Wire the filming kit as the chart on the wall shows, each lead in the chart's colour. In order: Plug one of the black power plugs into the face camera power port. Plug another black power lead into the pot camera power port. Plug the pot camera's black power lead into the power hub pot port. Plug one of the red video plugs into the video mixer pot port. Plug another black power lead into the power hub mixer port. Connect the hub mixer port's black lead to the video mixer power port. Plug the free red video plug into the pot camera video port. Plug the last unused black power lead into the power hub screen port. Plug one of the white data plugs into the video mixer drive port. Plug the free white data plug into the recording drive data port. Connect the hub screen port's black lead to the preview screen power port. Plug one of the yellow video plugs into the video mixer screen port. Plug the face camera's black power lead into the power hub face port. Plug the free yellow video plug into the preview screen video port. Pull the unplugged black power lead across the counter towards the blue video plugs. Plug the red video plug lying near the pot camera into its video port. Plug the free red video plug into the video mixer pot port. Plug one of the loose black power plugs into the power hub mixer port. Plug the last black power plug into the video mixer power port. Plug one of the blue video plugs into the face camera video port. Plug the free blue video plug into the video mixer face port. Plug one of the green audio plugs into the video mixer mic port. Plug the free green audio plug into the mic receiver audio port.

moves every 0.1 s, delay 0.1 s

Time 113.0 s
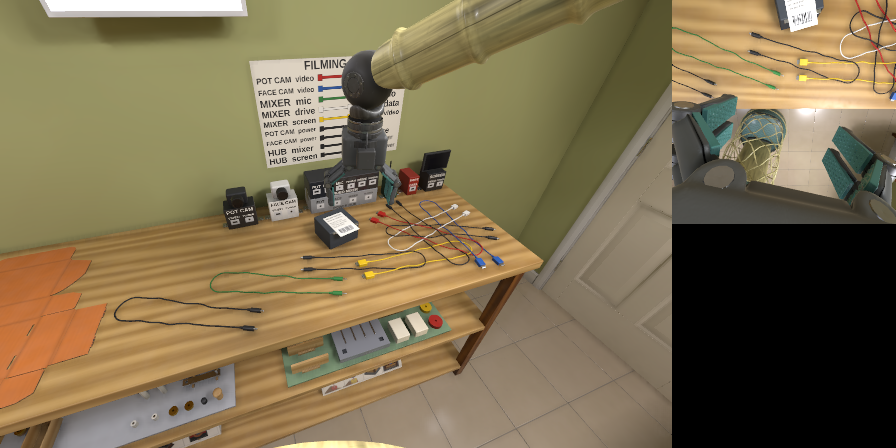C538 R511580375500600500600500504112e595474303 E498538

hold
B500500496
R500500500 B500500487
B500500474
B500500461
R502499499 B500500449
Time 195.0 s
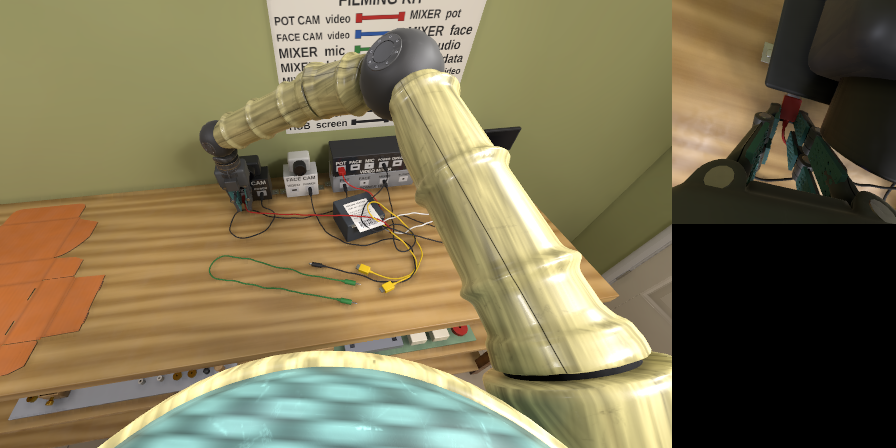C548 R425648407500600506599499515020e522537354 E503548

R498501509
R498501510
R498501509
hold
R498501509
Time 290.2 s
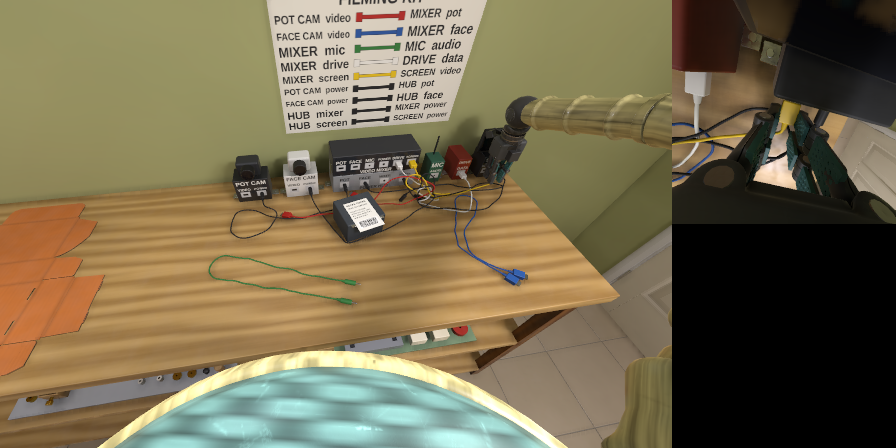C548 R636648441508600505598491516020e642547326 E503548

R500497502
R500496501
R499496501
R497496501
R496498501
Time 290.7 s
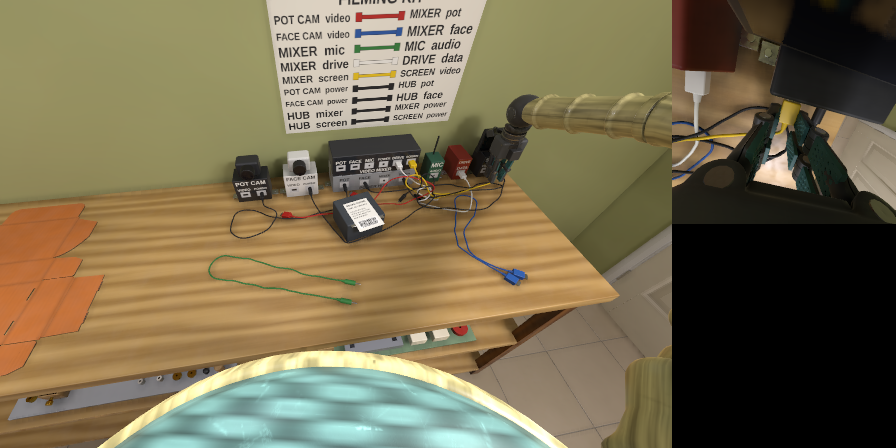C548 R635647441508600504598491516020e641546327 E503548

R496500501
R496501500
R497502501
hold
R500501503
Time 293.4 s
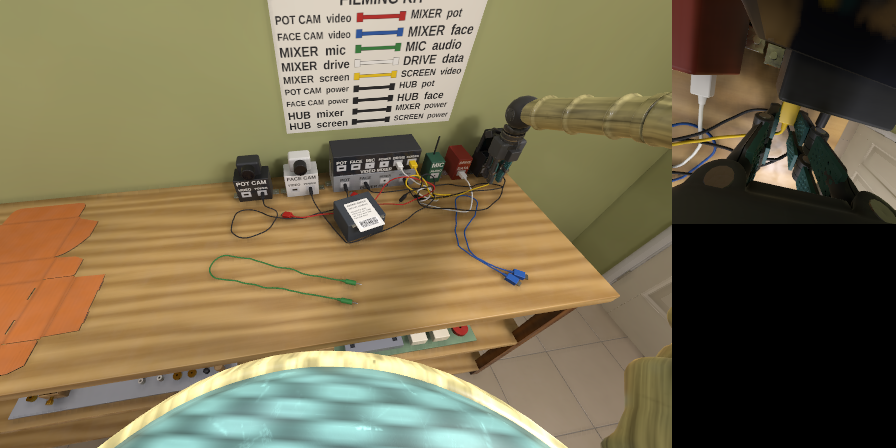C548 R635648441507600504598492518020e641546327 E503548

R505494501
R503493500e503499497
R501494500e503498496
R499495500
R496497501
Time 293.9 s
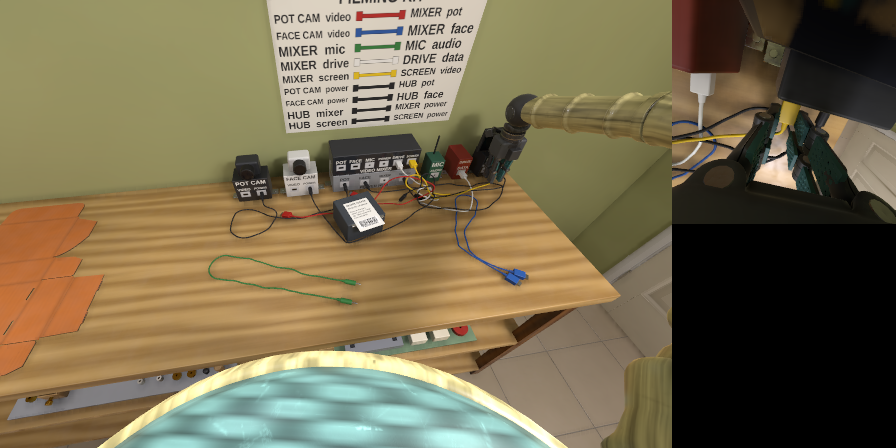C548 R635647441508600504598492516020e641546326 E503548

R495503501
R499504502
R502502503
R502500505
R502499506
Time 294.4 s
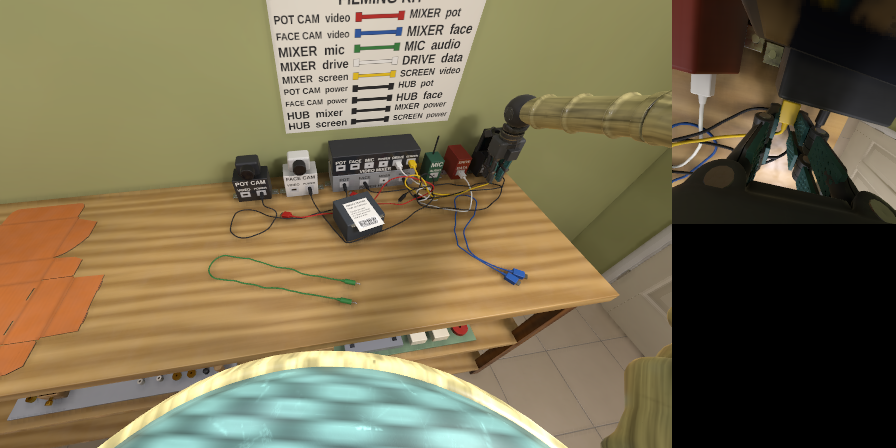C548 R634648441508600504598491516020e641547327 E503548

R501498508
R501498509
R502499508
hold
hold
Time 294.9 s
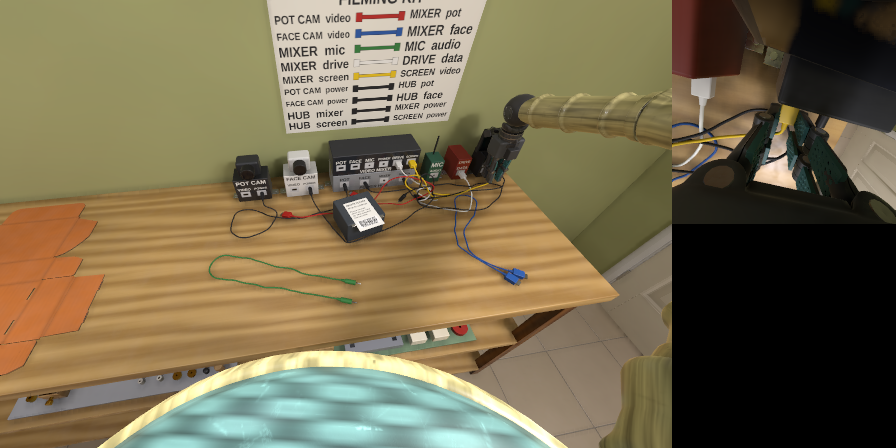C548 R634648442508600503598492517020e640547329 E503548

hold
R503499505
R504499502502501501500
R504499498501501509500
R503499496499501516500
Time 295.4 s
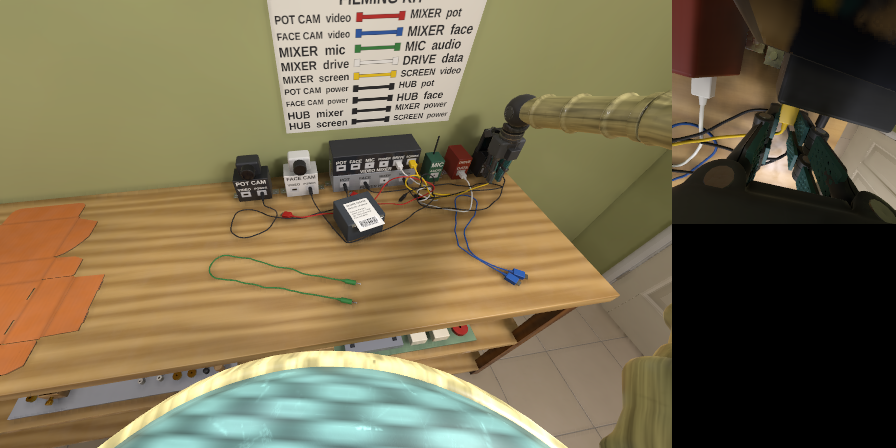C548 R635648441505600503598495517020e642548326 E503548

R502498497499501512500
hold
R499498501
R499499503
R498499504
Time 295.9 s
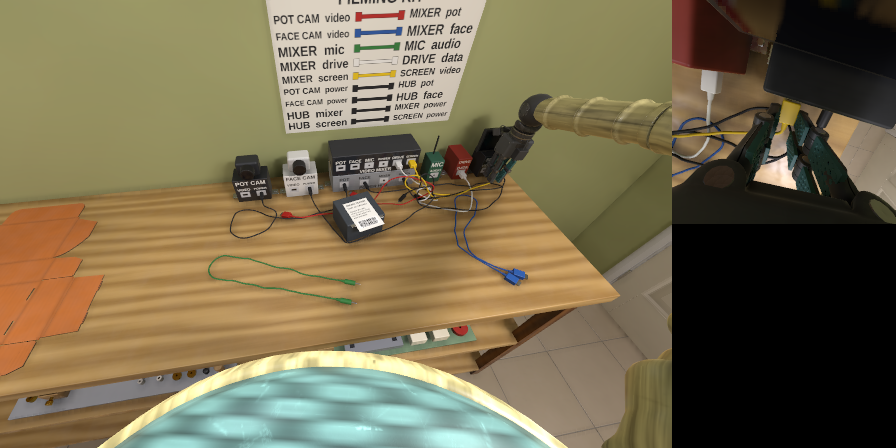C548 R636648441491600502598508516020e644552326 E503548

R498500506
R498500508
R498500510
hold
R498500510
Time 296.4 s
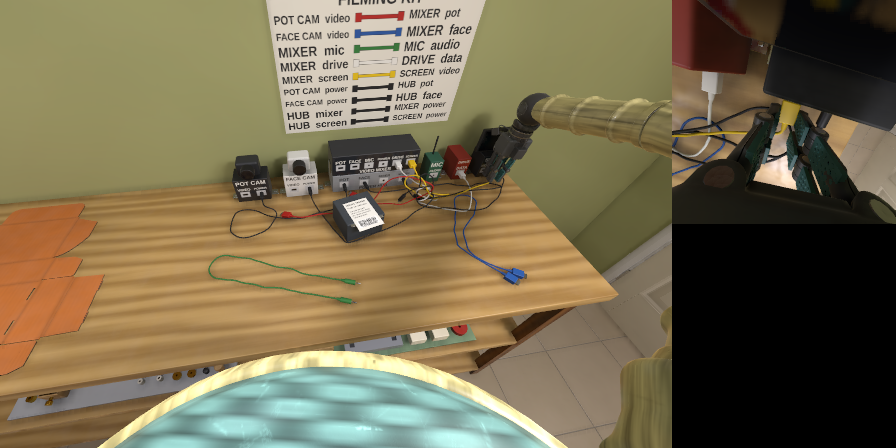C548 R635647442491600500598509516020e642552329 E503548

hold
hold
hold
R496501505
R495501500503500499500e507497493
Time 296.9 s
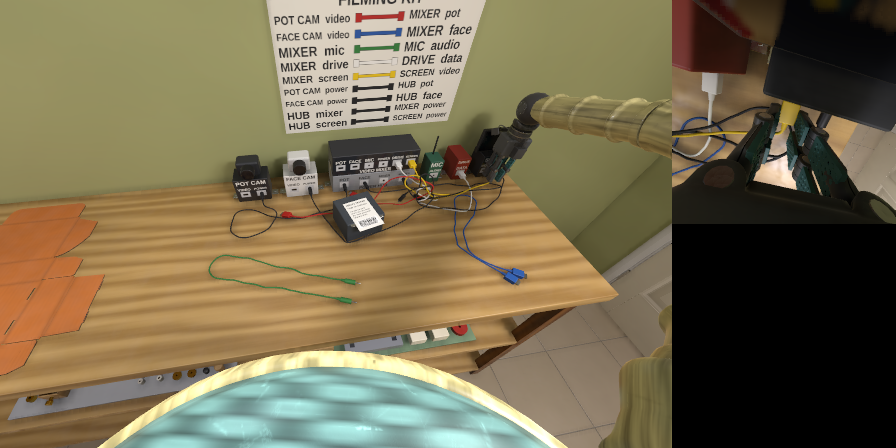C548 R635647442492600500599508515020e642552328 E503548

R498500497504499491500e505489493
R500498495503499484500
R499498496502499487500
R501498498
R503500500500501499500
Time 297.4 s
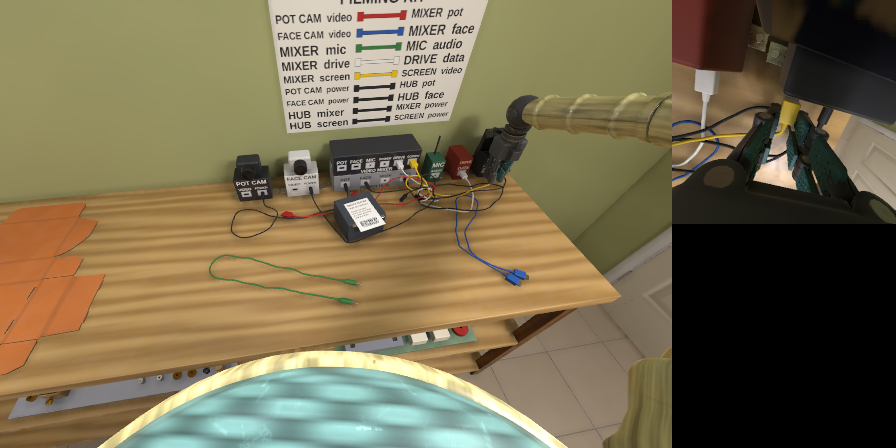C548 R635647440509600505598491516020e643545325 E503548

R502501503
R498500505
R496498505
R496498506
R497499507
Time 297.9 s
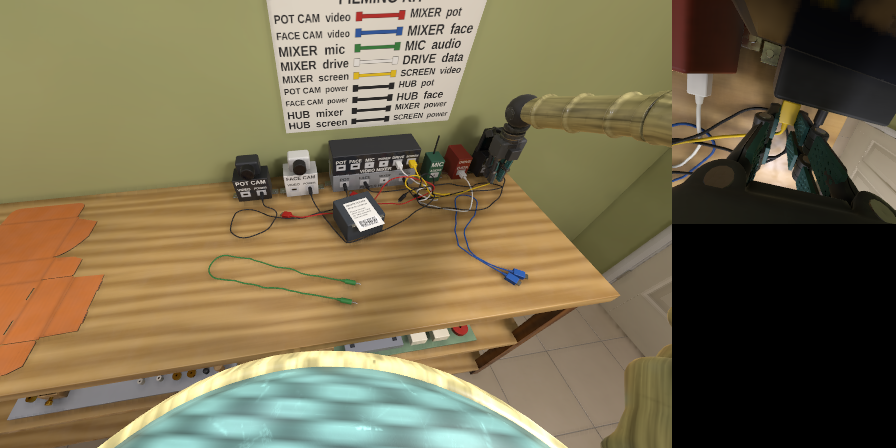C548 R635647442509600503598491515020e640546328 E503548

R497499507
hold
R497499507502499500500
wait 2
R497500503
R499500499
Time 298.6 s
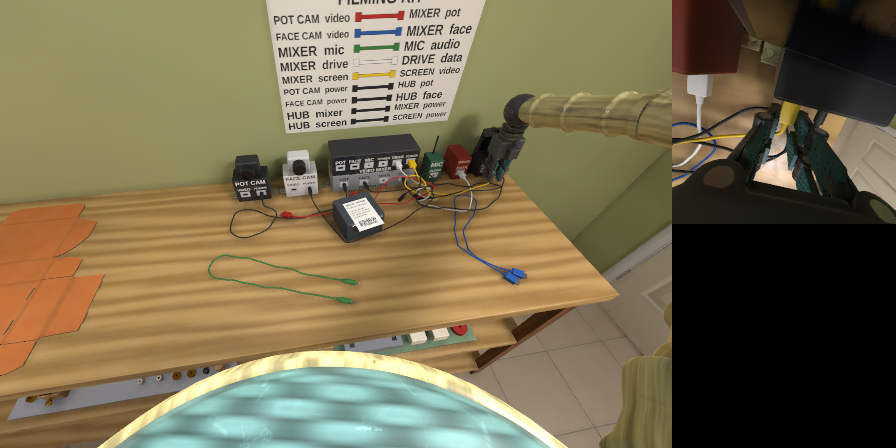C548 R635647442509600503598491515020e640546328 E503548

R499499494
R500499490
R501499487
R503499485e512499488
R503500487
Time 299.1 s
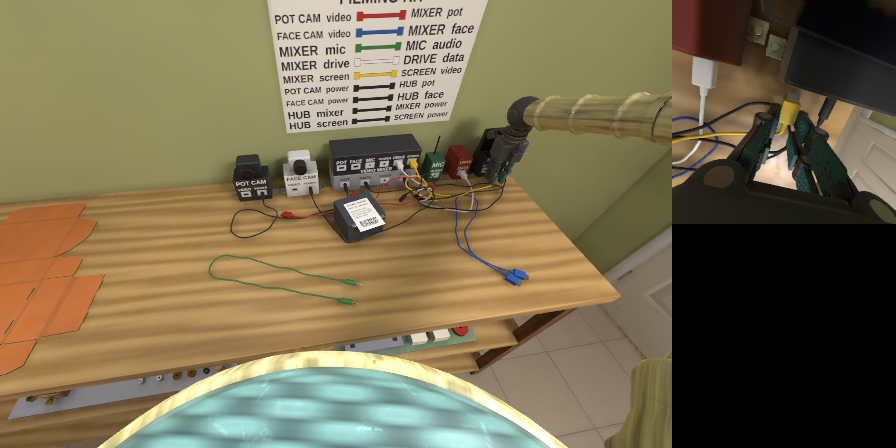C548 R635647437508600505598491516020e645544322 E503548

R502500490
hold
R498499499
R497499501
hold
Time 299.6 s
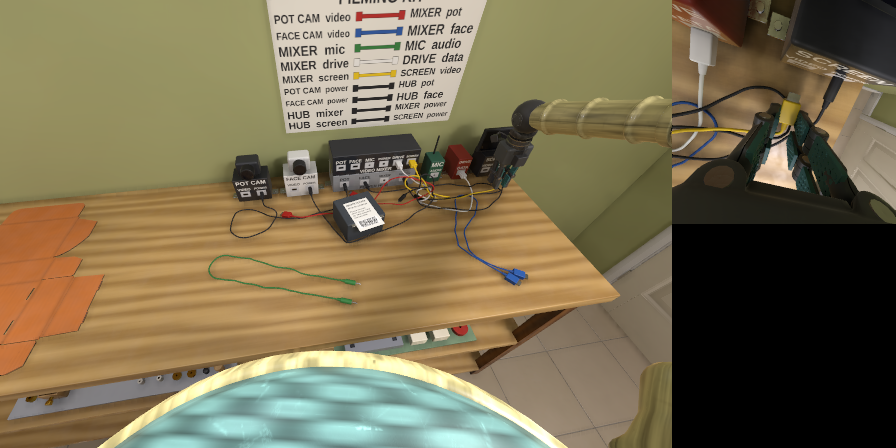C548 R636647433508600505598491516020e647543320 E503548

hold
hold
hold
R498499500
hold
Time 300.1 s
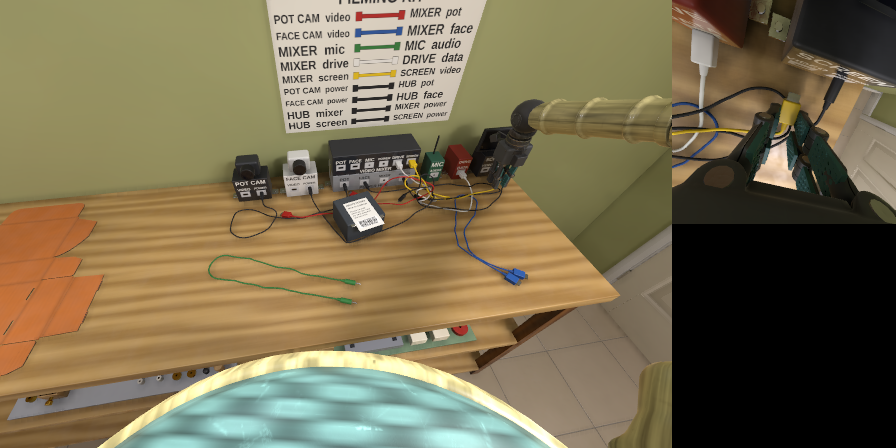C548 R636647434508600505598491516020e646543320 E503548

hold
hold
R500499503499500503500
R500499506499500505500
R499499508499500506500
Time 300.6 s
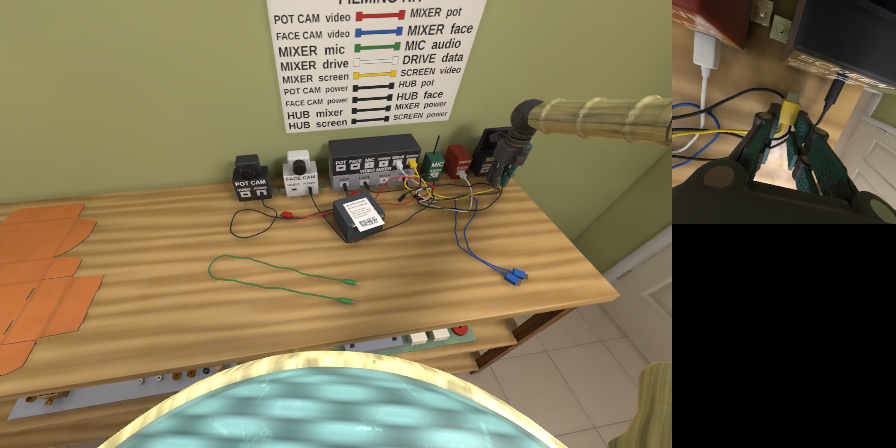C548 R636647435505600504599494516020e646545321 E503548

R498500509500500505500
R498499509500500503500
R498499507
R498499506
R498499505
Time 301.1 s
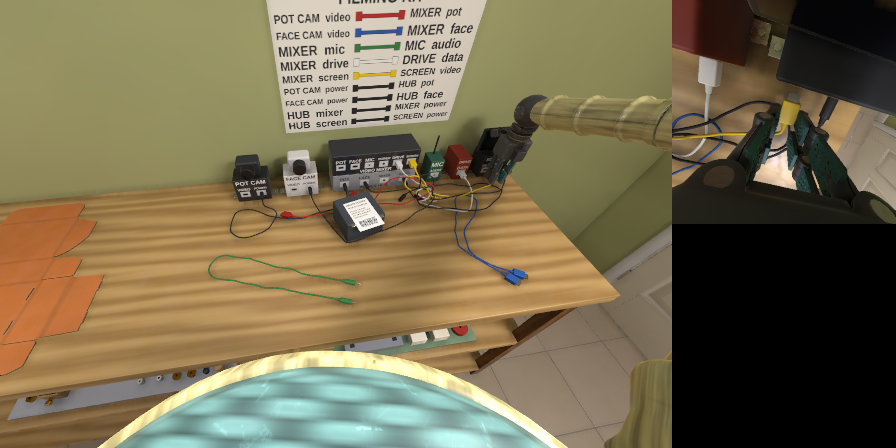C548 R635647439499600503599500516020e644548324 E503548

R499499504
R499499503
R499499503
R499499504
R499499504
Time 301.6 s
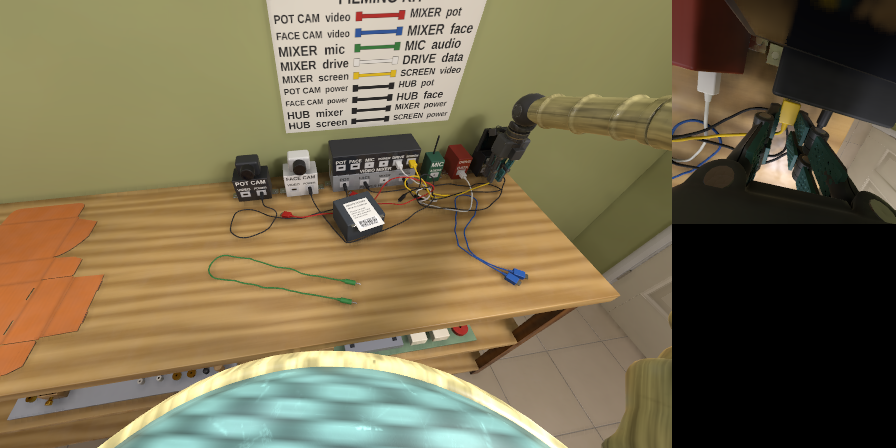C548 R635647441499600503599500516020e642549326 E503548

R498498506
R498498507
R498498508
R499498509
R499498510
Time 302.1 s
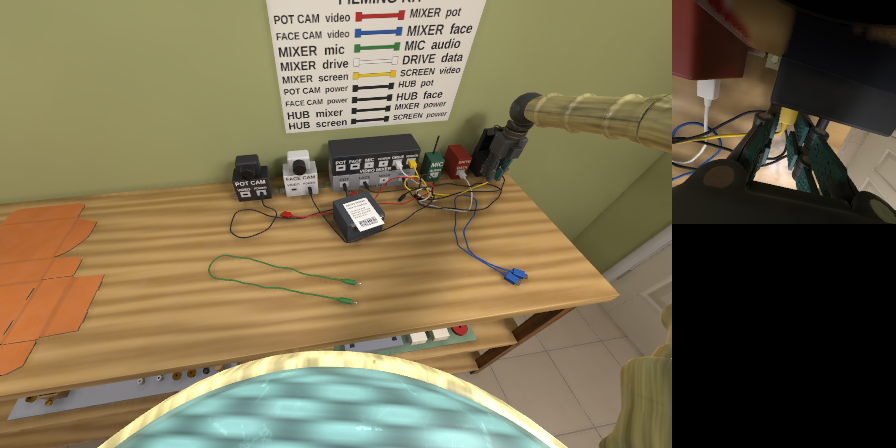C548 R634647443499600502599501516020e640550329 E503548

hold
hold
R500499503
R500499500
R500498499
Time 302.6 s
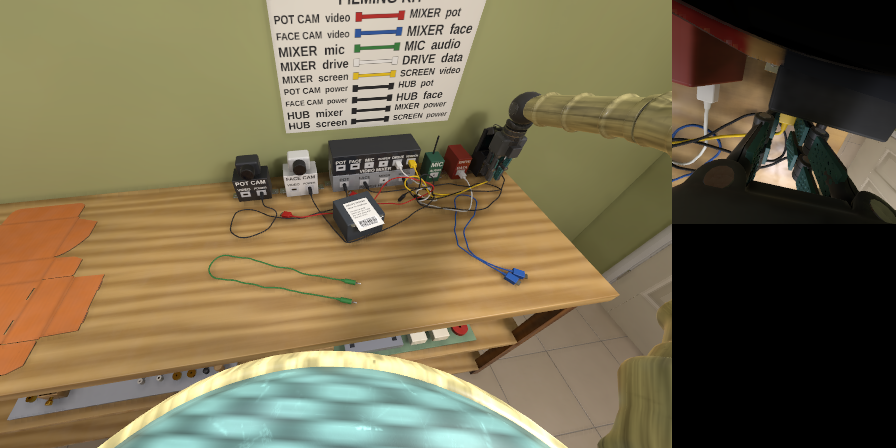C548 R634648443499600502599500516020e640549328 E503548

R500498499
R499498499
hold
R500498499
hold
R499499499
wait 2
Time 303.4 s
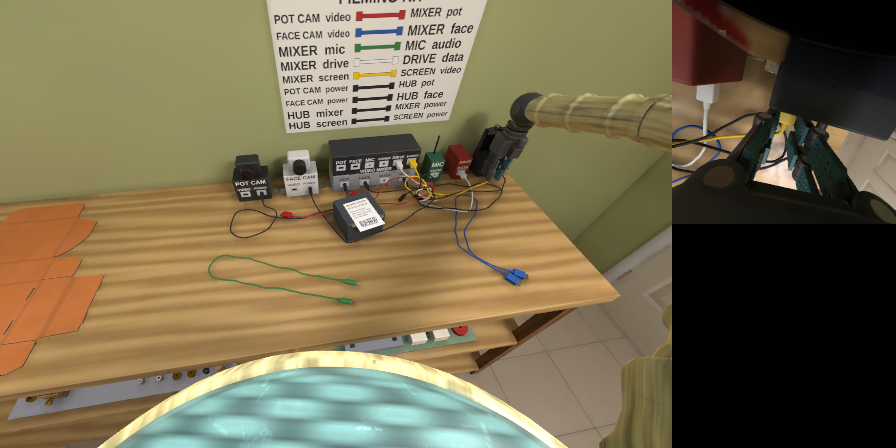C548 R634648443499600503599500516020e641549328 E503548

hold
R500499499500500500522
hold
hold
hold
R499498499
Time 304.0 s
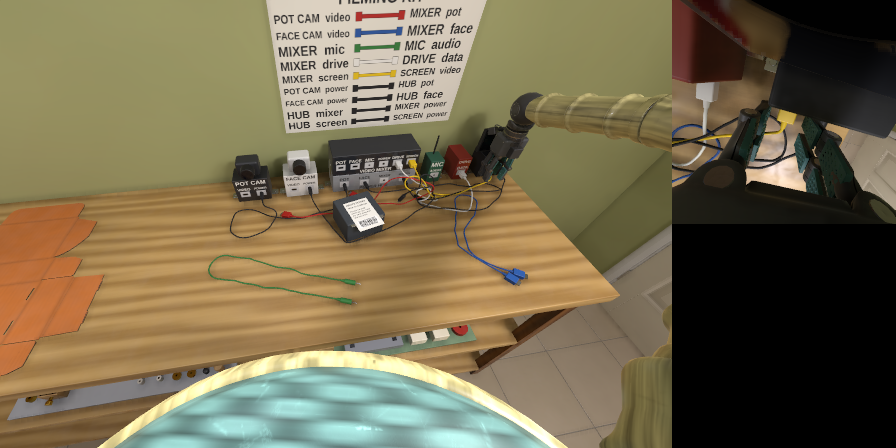C548 R634647443499600503599500516042e641549328 E503548

R497488495
R496476490
R488462486
R477453486e505472485
R466448488499500500500e500471488
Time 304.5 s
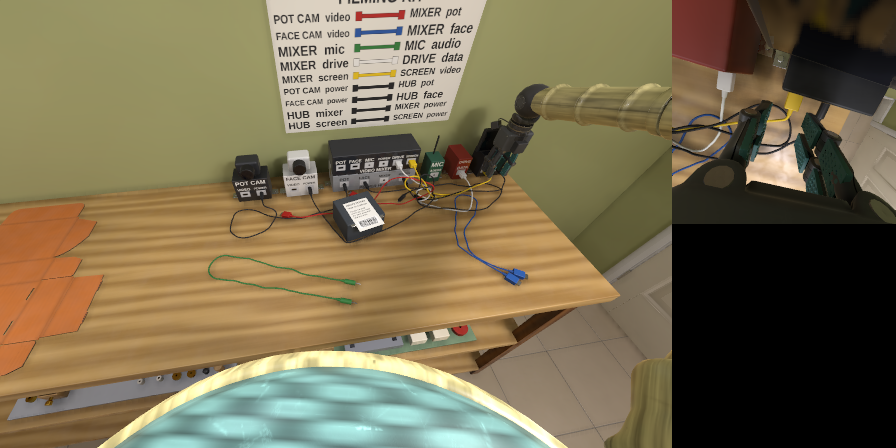C548 R631636438499600504599500516042e644539321 E503548

R461449488e496471491
R456456487498500500500e493472493
R451463485e491474496
R445475484e489477498
R440486482499500500500e487481502
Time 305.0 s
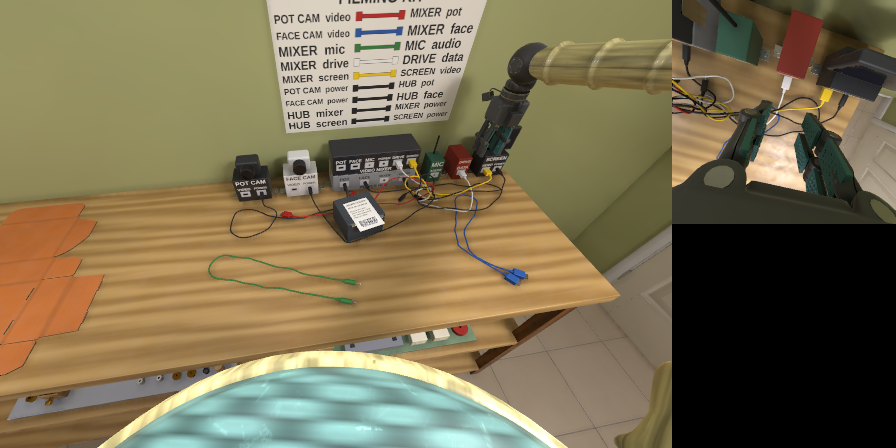C548 R608612431500600503599500516042e640524317 E503548

R438496481498500500500e485485506
R438501482e484488509
R442505483e483490510
R447506484499500501500e483492510
R457506486e485494509
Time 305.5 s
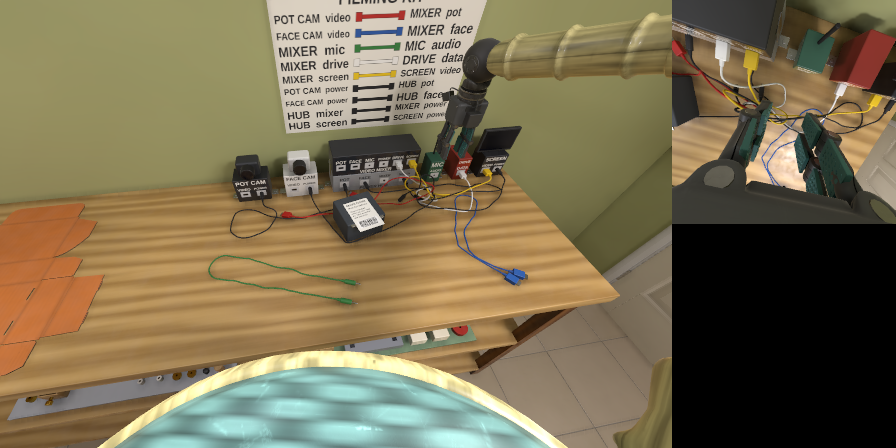C548 R576612421500600501599499516042e632517321 E503548

R468506490499500500500e488497508
R482504494
R493502498
hold
hold
